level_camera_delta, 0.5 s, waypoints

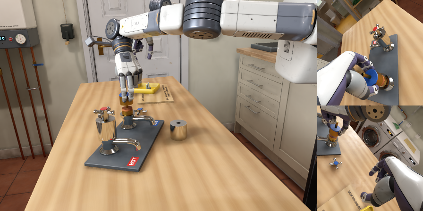R -73 166 1021, 0 100 0, -86 0 -51, 30, tips 15 15 124, 15 77 125, 6 44 74, -10 40 66, -22 39 60. L -116 246 760, 0 100 0, -32 0 95, 34, tips 15 -20 124, 24 -70 125, 6 -70 125, -10 -43 56, -22 -42 51. Base. Camera 368, -1 35 94, 100 4 0

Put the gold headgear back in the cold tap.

R500500500500500500501t500500500i500500500m500500500r500500500l500500500 L500505500500500500485t502478494i498510497m500510496r500500500l501501501 B500500500
